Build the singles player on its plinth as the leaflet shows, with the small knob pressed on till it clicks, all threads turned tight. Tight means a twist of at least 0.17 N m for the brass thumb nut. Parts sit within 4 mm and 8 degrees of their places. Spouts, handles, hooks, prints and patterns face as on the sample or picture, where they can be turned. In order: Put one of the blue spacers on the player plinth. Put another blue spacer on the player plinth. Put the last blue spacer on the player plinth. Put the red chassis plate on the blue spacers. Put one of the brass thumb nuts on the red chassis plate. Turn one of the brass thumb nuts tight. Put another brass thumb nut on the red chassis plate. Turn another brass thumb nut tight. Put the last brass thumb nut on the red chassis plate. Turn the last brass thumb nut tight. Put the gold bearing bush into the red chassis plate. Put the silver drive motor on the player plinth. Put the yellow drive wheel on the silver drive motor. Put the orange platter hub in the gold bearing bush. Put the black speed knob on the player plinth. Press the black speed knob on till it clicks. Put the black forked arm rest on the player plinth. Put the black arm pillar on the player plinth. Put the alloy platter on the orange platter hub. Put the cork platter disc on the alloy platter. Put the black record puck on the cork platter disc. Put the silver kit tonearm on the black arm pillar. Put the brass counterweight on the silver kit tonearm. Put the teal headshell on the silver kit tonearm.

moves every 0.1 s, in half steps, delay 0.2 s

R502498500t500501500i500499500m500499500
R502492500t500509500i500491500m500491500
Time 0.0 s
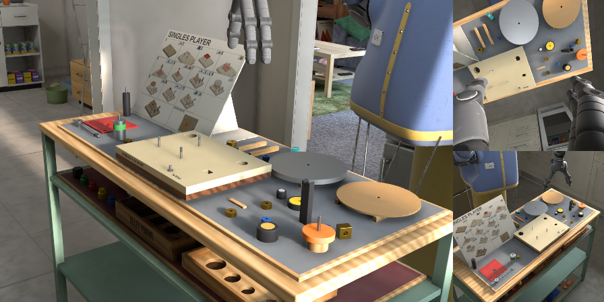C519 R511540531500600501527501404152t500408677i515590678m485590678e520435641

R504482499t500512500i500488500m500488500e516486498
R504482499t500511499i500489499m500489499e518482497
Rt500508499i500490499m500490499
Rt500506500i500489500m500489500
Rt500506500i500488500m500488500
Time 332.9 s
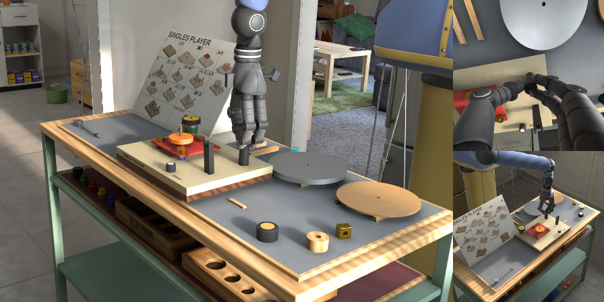C519 R514594546499600500541500409012t500483674i515518677m485516677e484462640

Rt500521490i500482493m500483493
Rt500526487i500478491m500479491
Rt500527486i500477490m500478490
Rt500526487m500479491
Rt500525487i500478491
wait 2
R502504500t500524488i500479491m500480492
R502510500
R504516499
R504522499
R502524502
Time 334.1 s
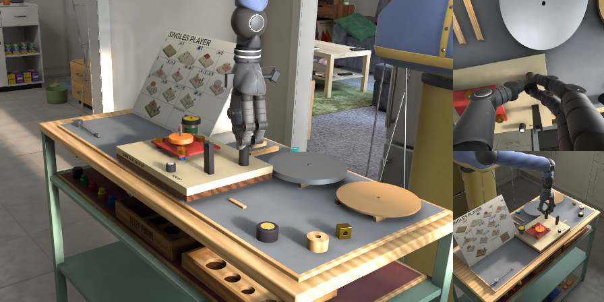C519 R514594546499600499541500409010t500484674i515518677m485515677e484462640

R502522502
R502516502
hold
hold
hold
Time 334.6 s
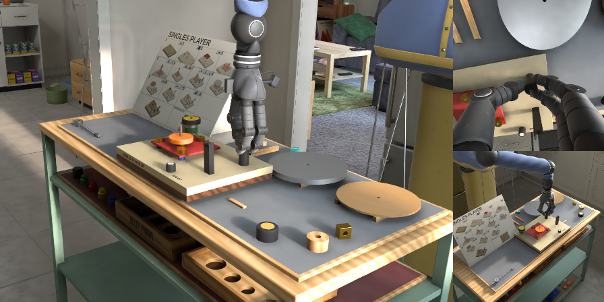C519 R513597546499600499541500409010t500484674i515518677m485515677e484465640

hold
R504514501
R504516501
R504518501
R504520501
hold
Rt500525488m500479491
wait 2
R504514501
R504506501
R504500501
R504496501
R504494501
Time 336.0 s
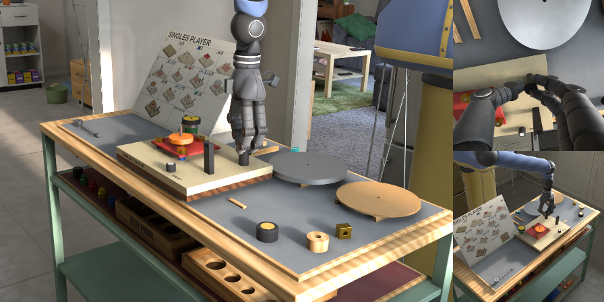C519 R513597546500600500541500409010t500484674i515518677m485515677e484465640

hold
hold
hold
Rt500524488m500480491
hold
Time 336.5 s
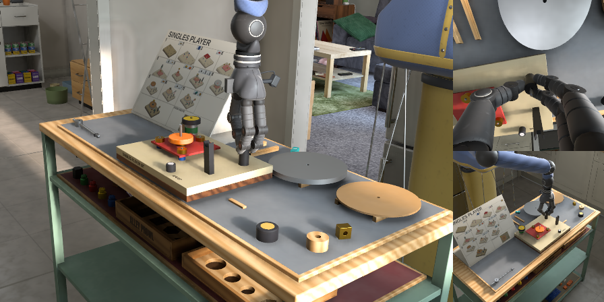C519 R514597546499600500541500409010t500484675i515518677m485515677e484465640

hold
Rt500512495i500490496m500490496
R504494501t500501500i500499500m500499500
Rt500499500i500501500m500501500
Rt500498500i500502500m500502500
R502496500t500497499i500503499m500503499
hold
Rm500502500
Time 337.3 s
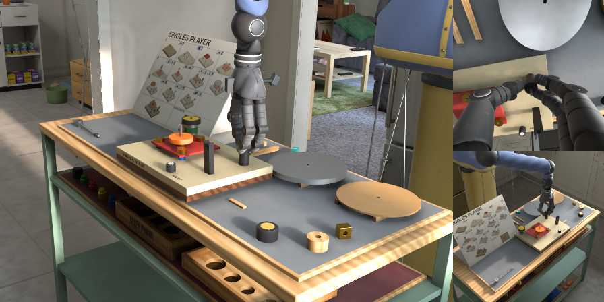C519 R514596547499600500541500409016t500481675i515521678m485518677e484464640

Ri500501500
Ri500499500m500501500
Rt500498502i500500501m500503501
R504488499t500497502i500501501m500503501e500490502
R504470499m500503501
R504452499t500498500
R504438501t500498500
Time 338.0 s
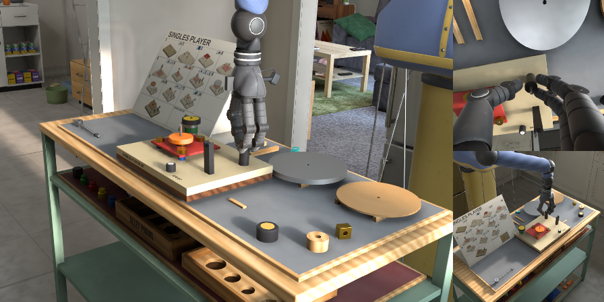C519 R514595547499600500541500409023t500477676i515523678m485522678e484463640

R502436500i500501500m500501500
R502448500e505470505
R504468499
hold
R502496500
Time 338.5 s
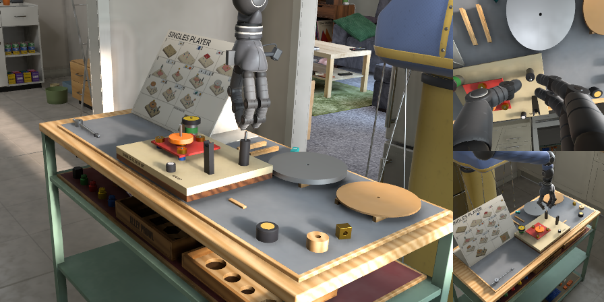C519 R514581547499600499541500409026t500475676i515524678m485524678e485455643

hold
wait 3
R504498499
hold
hold
Rt500495502i500505502m500505501
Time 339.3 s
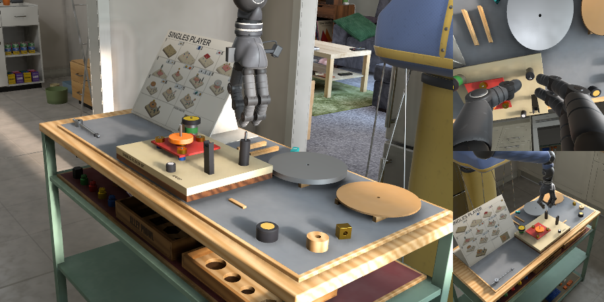C519 R514580546499600500541500409026t500475676i515524678m485524678e485453643

Rt500471505i500529504m500529504
Rt500439499i500558500m500555500
Rt500426486i500580484m500576487
Rt500438477i500558483m500565479
Rt500464481i500539481m500542481
Rt500483489m500518488
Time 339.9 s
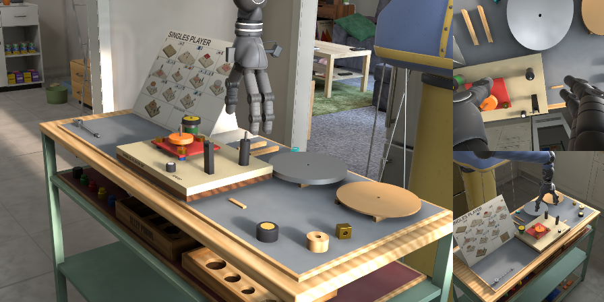C519 R514580547499600500541500409152t500406673i515593675m485590676e485453643

Rt500494495
Rm500502498
B500502500
B500510500
B500524500
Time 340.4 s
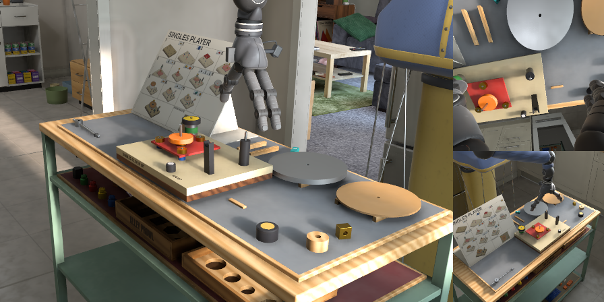C519 R514580546499600500541500409152t500381657i515618661m485617661e485453643

R507498495 B499537500
B499548499
B499555500
R502496500500500500500 B499559500
R499498504 B499561500
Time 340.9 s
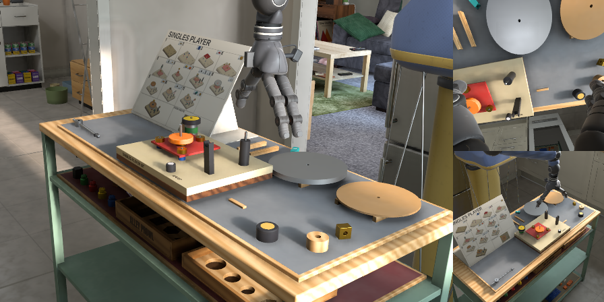C519 R526580532499600500541500409152t500381657i515618661m485618660e495453630

B499558500
B499552500
B499543500
B499531500
B500519500
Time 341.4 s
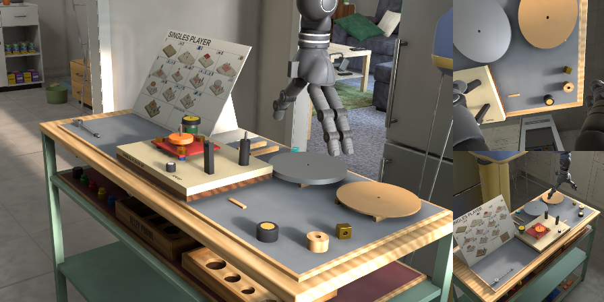C519 R545580509499600500541500409152t500381657i515618660m485618660e515453608

hold
hold
hold
hold
hold
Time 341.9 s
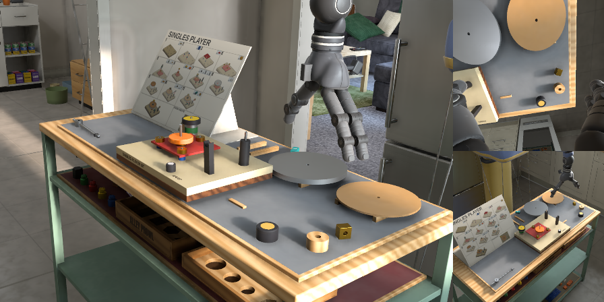C519 R549580504500600500541500409152t500381657i515618660m485618660e521453601

R508492511500504500500t500504503i500496501m500496502
R505488534500508500500t500506505i500494503m500494503
R506498562500514500500m500494503
R509512584500520500500t500504503i500495503m500495503
R510522594502524500500t500499499i500499500m500499500e485516573
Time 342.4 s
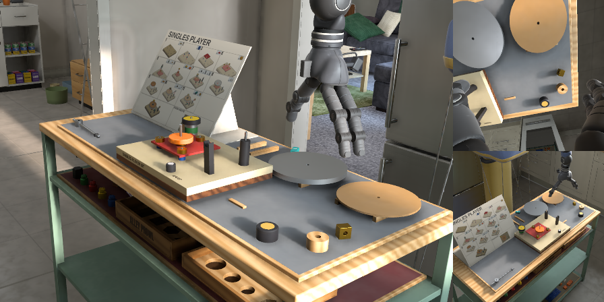C519 R549579509500600499537500407152t500385660i515614663m485613663e520453605

R512524591502524500500t500504503i500496503m500496503
R514524589502524500500t500501501i500499501m500499501
R512526591502524500500t500502502i500496503m500497502
R512526593502524500500t500510506i500489506m500490506
R510530592502522500500t500500501i500498501m500498501e496522580
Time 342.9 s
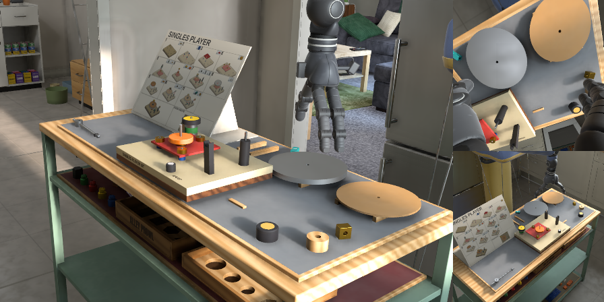C519 R552586534500600500515500401152t500388663i515610665m485609665e516458625

R510544579502520500500t500498499i500503498m500503498
R508558568502518500500t500496498
R506562542502512500500
R505556517
R503542504
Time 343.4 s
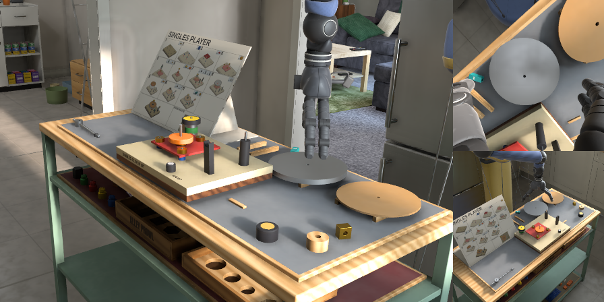C519 R553598556500600501496501400152t500389664i515608666m485609666e515466644

R502524502e498512502
R502508502e500504502
R504500499
R504498499
hold
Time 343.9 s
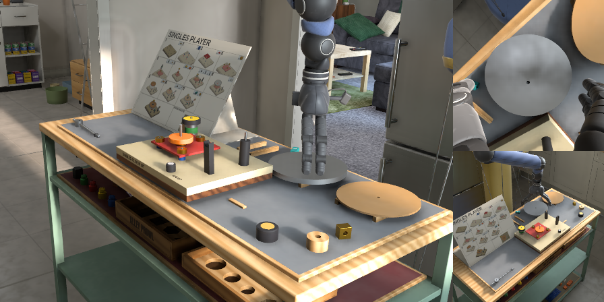C519 R554607557500600501495501400152t500389664i515609666m485609665e514472644

hold
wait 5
R502516500496500503500
R500532502494500503500
R501534504
R502524502
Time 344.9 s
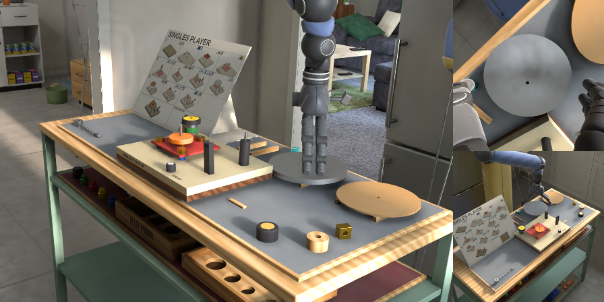C519 R554608557499600500495500400152t500389664i515609666m485609665e514473644

R504512497
hold
hold
hold
hold
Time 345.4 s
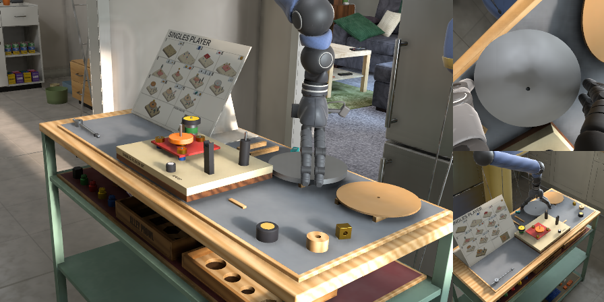C519 R553614557499600499495499400152t500389664i515609666m485609665e514478645

Rt500509507i500492506m500493506
Rt500512509i500489508m500489508
Rt500512508i500488508m500488508
Rt500502501i500501499m500501499
Rt500504501i500500499m500499499
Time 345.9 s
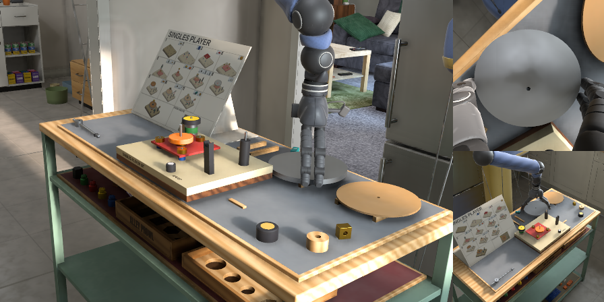C519 R553614558499600499495499400152t500394669i515603670m485604669e514478645

Rt500508503i500496501m500496501
Rt500509505i500494503m500494503
Rt500508504
Rm500494503
Rt500508504i500494503m500493503
hold
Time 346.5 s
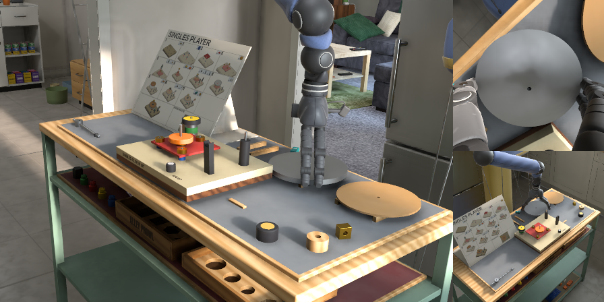C519 R553614557499600499495499400152t500397669i515603670m485604669e514478645

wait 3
R511498508
R523498517
R530498522e501500520
R532498521
R532498521
R532498521
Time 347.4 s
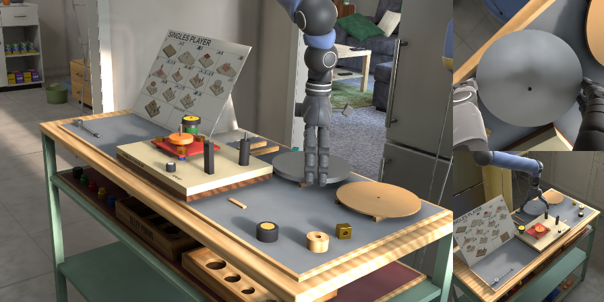C519 R556614560499600499495499400152t500397669i515604670m485604669e514478646

R532498521
R532498521t500506503i500493503m500492504
R530500522
R527500518e501504518
R520498513e504502514
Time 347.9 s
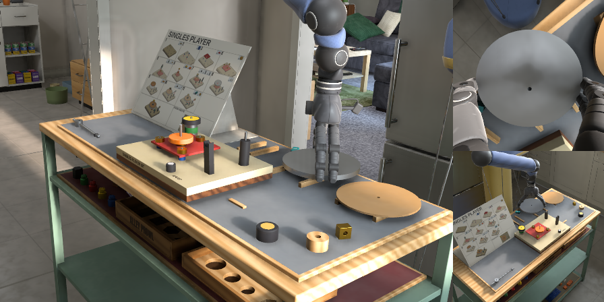C519 R563614565499600499495499400152t500397669i515604670m485604669e514479648

Re502502510
hold
hold
hold
Rt500503502i500497502m500496502
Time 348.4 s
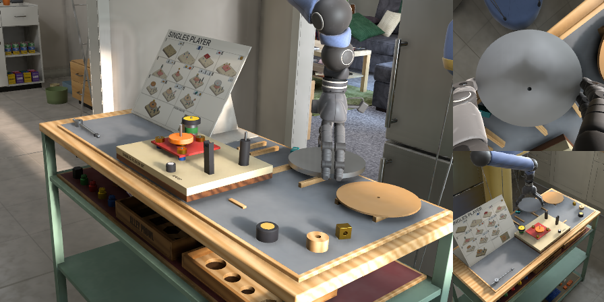C519 R567614568499600499495498400152t500397669i515603669m485604669e514479649

Rt500501500i500501500m500501500
Rt500499499i500502499m500502499
Rt500497498i500503498m500503498
Rt500496497i500503497m500503497
hold
Rt500496497i500502498
Ri500503499m500502499
Rt500497498i500503499m500502499
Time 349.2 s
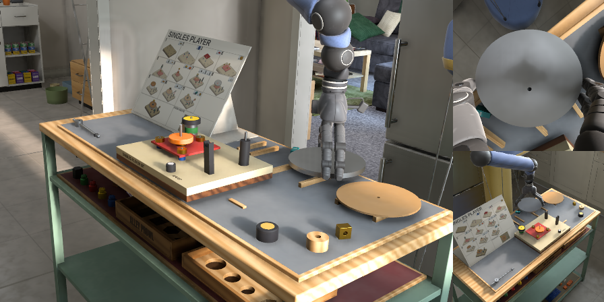C519 R567614568499600499495499400152t500392666i515607667m485608666e514479649

Ri500502499
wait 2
R502490500
R502478500
R504456499
R504434499e503460522
R504426499e505454519
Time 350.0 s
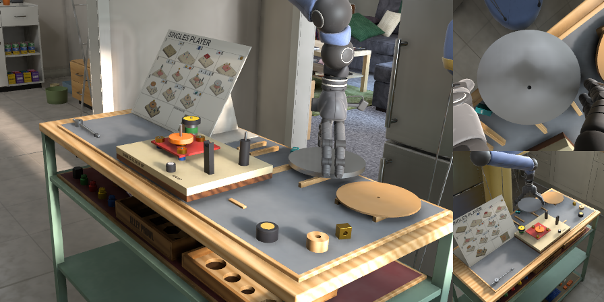C519 R566613568499600499495499400152t500389663i515610665m485610665e514478649

R504438497e503462522
R502460498e502474516
R502482500
hold
R504498499
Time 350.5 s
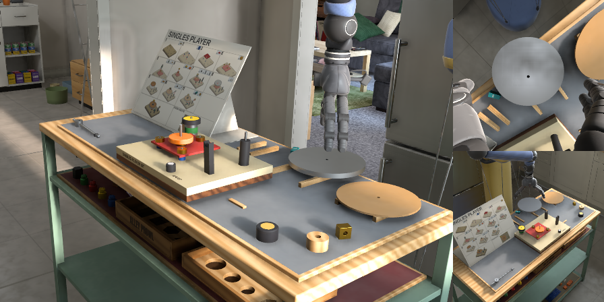C519 R567597568499600498495498400152t500389663i515610665m485610665e515468652

hold
hold
hold
Rt500507505i500496503m500496503
Rt500540521i500474515m500476515
Rt500581525i500438525m500434524
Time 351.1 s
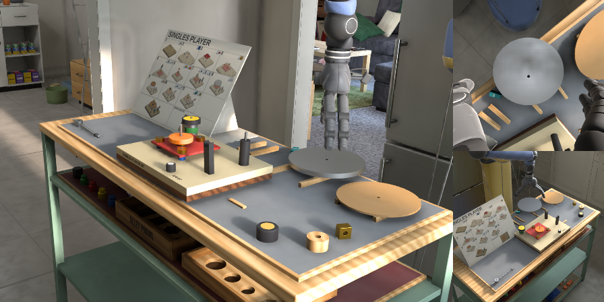C519 R567597568499600499495499400152t500389663i515610665m485610665e515467652

Rt500612509i500422521m500415520
Rt500620475i500432510m500428509
Rt500583468i500461501m500456500
Rt500541476m500483499
Rt500520486i500489499
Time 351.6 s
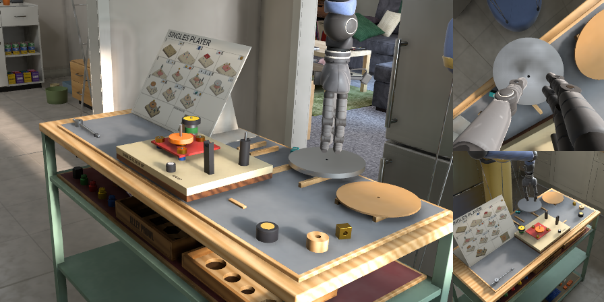C519 R567597568499600499495499400005t500506683i515536691m485531691e515467652

Rt500518487i500489500m500485499
Rt500493503i500488499m500484498
Rt500489505
Rt500485506m500486498
Rt500485505
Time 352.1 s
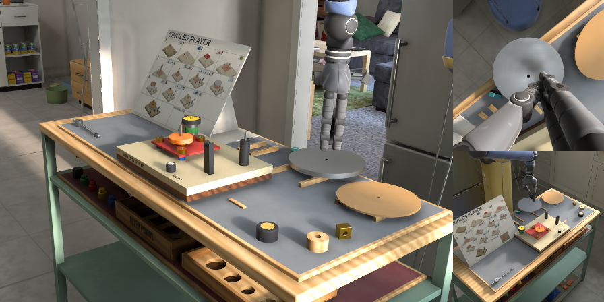C519 R567597568499600499495499400000t500521677i515530692m485528692e515467652

Rt500485505
Rt500485504
Rt500485504
Rt500484503
Rt500484502
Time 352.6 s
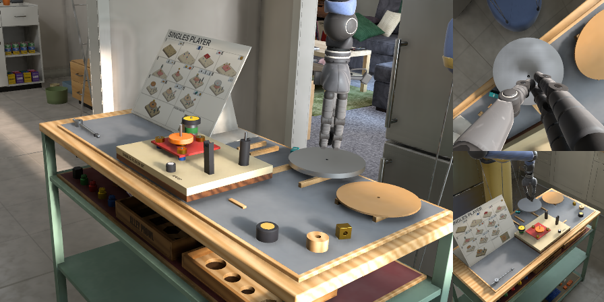C519 R567597568499600499495499400000t500501684i515520690m485515690e515467652

Rt500484501
Rt500484500
Rt500484499
Rt500484499
Rt500523498i500492499m500497499
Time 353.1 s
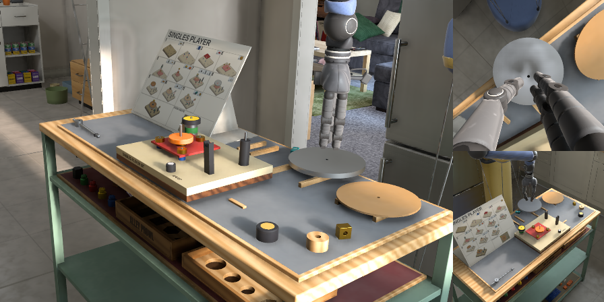C519 R567597568499600499495499400018t500476687i515520690m485514690e515467652

Rt500560487
Rt500577473
Rt500556473i500497499
Rt500535479i500496499m500495499
Rt500523484i500494499
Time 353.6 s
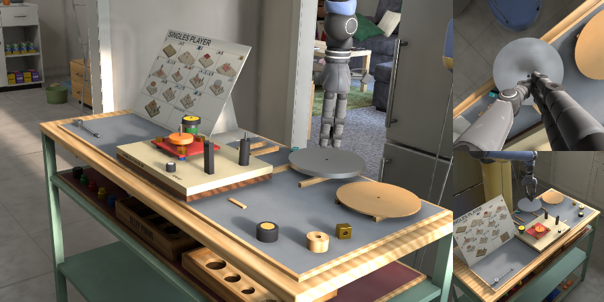C519 R567597568499600499495499400000t500510681i515518690m485517690e515467652

Rt500521486i500488499m500487499
Rt500522484
Rt500522484i500490499m500489499
Rt500493500
Rt500486504i500490499
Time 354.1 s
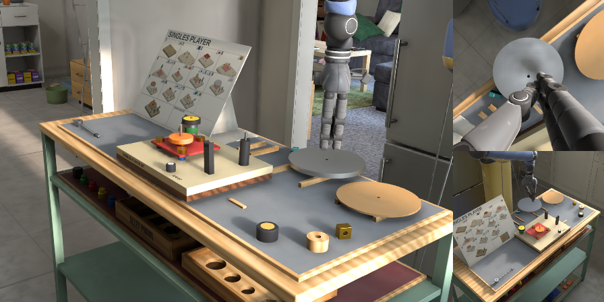C519 R567597568499600499495499400000t500519677i515526691m485525691e515467652

Rt500484504i500492499m500491499
Rt500484503i500496499m500495499
Rt500484503
Rt500485503i500499500
Rt500485502
